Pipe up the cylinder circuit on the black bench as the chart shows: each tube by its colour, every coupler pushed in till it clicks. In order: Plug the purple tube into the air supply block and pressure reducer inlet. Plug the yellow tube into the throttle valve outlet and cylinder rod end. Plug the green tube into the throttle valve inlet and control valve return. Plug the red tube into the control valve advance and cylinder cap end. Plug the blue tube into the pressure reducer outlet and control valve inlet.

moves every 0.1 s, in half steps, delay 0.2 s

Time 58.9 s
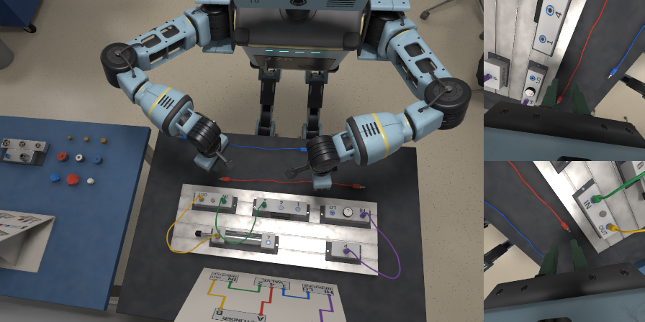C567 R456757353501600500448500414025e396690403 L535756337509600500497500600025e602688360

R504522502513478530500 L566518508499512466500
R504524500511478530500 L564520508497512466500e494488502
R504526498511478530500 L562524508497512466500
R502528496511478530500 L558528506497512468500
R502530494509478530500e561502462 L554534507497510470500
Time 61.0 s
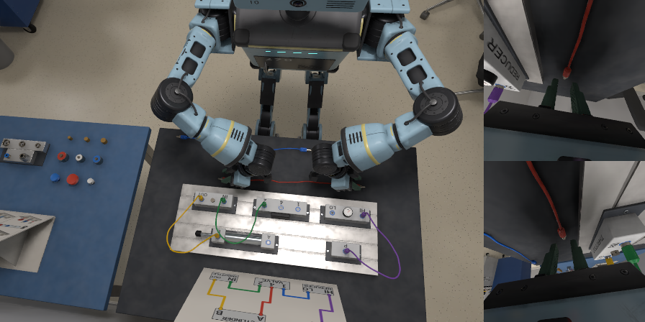C567 R458779350439579505491500400025e432696377 L570779341560579490517500599025e601695359

R500526500 L500526500
R500520500 L500520500
R502512500 L500512500
R502510500 L500510502
hold
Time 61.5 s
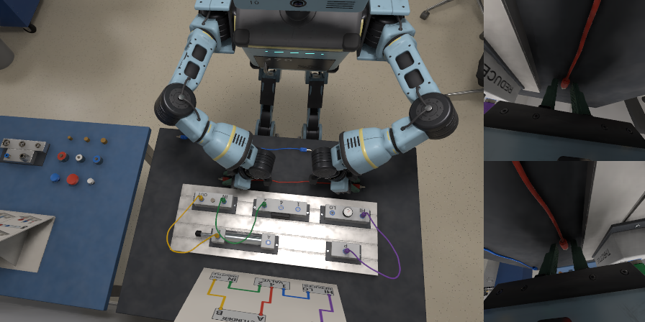C567 R458785350439579506490500400025e433701376 L570785341561579490516500599025e600699358

hold
R500504500500500500475 L500502500500500500475
hold
hold
hold
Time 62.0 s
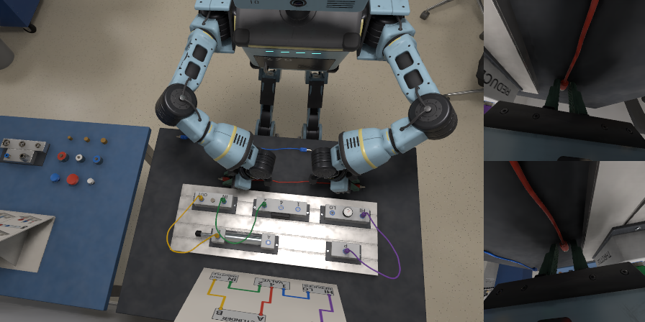C567 R458786350439579506490499400019e434701376 L570786341561579490516500599013e600700358

hold
hold
R504486504 L496486496e500484502
R508466508 L492468496e500472504
R516440508500502498500 L486444498
R520424509500504498500 L480430499
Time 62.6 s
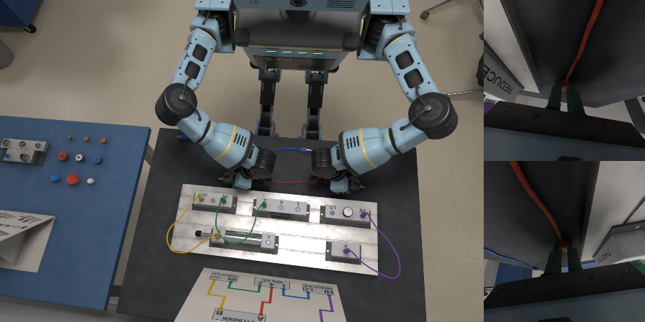C567 R459782351439579506490500400012e434699376 L569783341560579490516500599012e599697358

R524408509500508494500 L474418495500500502500
R528402507500514490500 L468412493500500504500
R528408505498522484500 L466418491502498508500
R526418503495528480500 L464428489502496512500
R524430501493530478500 L464438489502496516500
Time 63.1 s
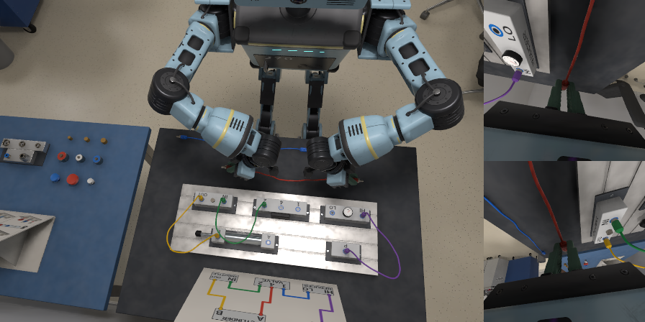C567 R466759353446584511480500402012e431686380 L562762340558581491516500599012e599686360

R522440499493530478500 L464446489502494518500e500472510
R522446497491528478500e479472521 L464454489505494520500
R522450497489530478500 L462458487503494522500
R522454493487530478500 L462462485503494522500
R522462493489530478500 L462470485503494522500
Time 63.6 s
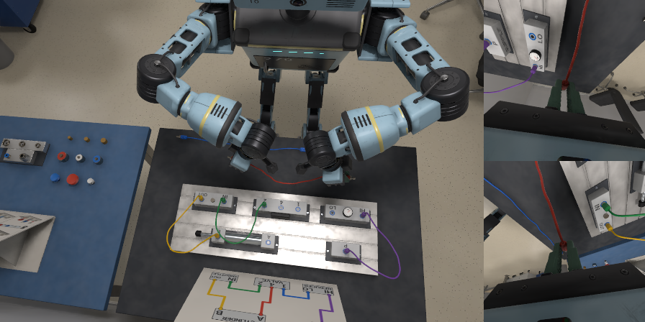C567 R472744353466593516457500410012e426680384 L553749337545589495511500599012e599680362

R520464491487528480500 L460472483503496522500
R522468489486528482500 L460474483501496524500
R522472489484530482500 L460478483501494524500
R522476487484530482500 L460482483501494522500
R522478485482528482500 L457484479501494522500
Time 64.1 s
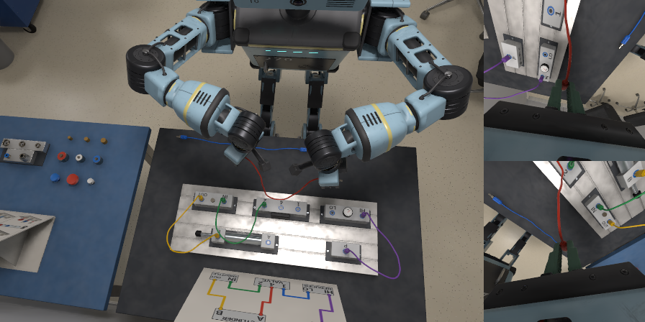C567 R477734351488599510434500425012e421676388 L542740333525597498506500600012e599679362

R522482485482528484500 L457486479501494522500
R522484485482530486500 L457490479501496522500
R522486483480530487500 L457492477501496524500
R522490483478528489500e496484512 L457494475501494524500
R524494483478528489500 L459494475501494522500
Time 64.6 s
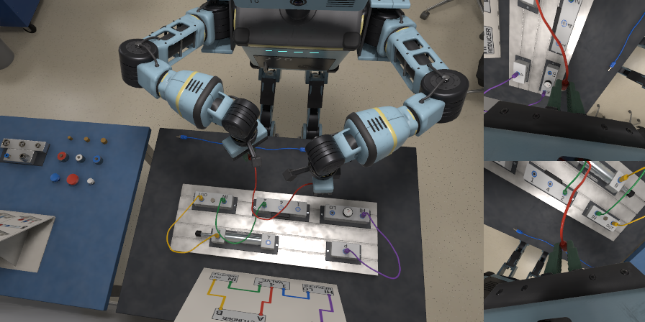C567 R483728347503600495416500446012e417674391 L531737327505600500502500600012e597681361

R524496481478528491500 L459496477499494522500
R524498481478530491500 L459498475499494524500
R524502481478530493500 L459502473499494524500
R524502481476528495500 L459504471499494522500
R523506479476528497500 L461504471499496522500e492514496
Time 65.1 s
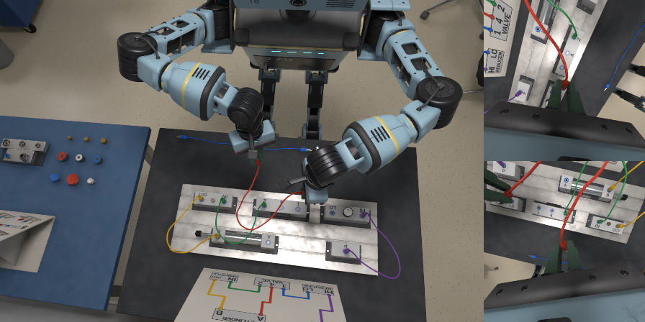C567 R490727343508596473404500471012e417671394 L519736320483599500496499600012e595685360

R521510479476530497500 L463506473499496522500
R523512479476530497500 L465508473497494522500
R521514479476530499500e546482487 L463512471497494524500
R521516479476528501500 L465514471497494524500
R521520479476528503500 L467516471497494524500
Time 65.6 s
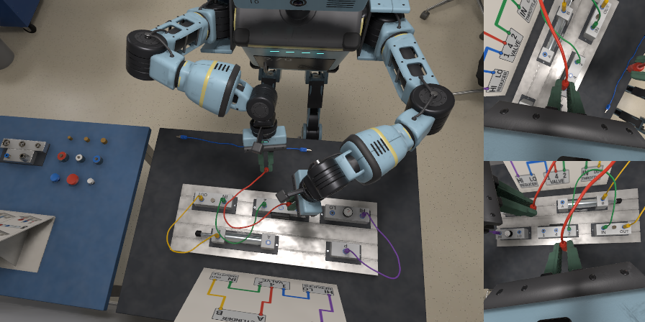C567 R496730337501587451400500498012e424667392 L509737313464593497491500600012e593690358

R519526479476530503500 L471518471497494522500
R517528480474530505500 L473522473497494522500
R515532480476528507500 L473526473497494524500
R515536478476528507500 L475530471497494524500
R517548474478528507500e585530472 L475540465495492528500
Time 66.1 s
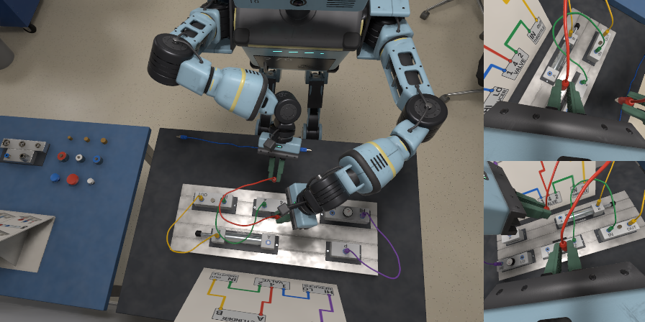C567 R501737331481573434404500527012e443666385 L500743304443582492485500599012e592701356

R515562474482526508500e585542472 L475548463495492532500
R513570474488516506500e565550474 L481558464495492530500
R507570476494508502500 L487558468495494524500
R503560480 L491550476494496516500
R502548486498500500500 L498540484496498508500
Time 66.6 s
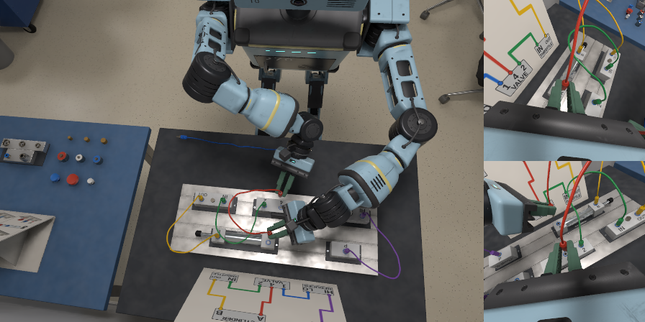C567 R505752324465562430411500545012e460675379 L495755296427566485479499598012e592714357

R500532492 L500524490498498504500
R500520496 L502516494
L500508496
hold
hold
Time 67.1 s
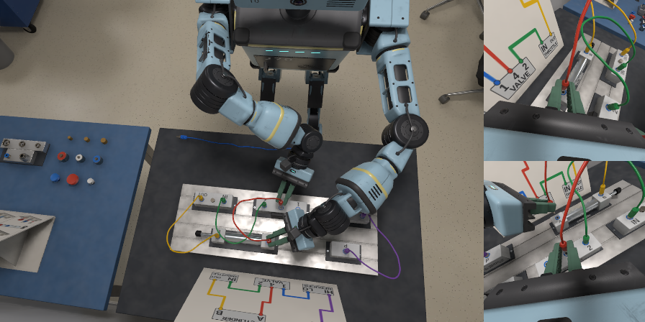C567 R505762322464561429411500545012e463684376 L494763292423561482478500598012e590723358

R500500500 L500500502
hold
hold
hold
hold
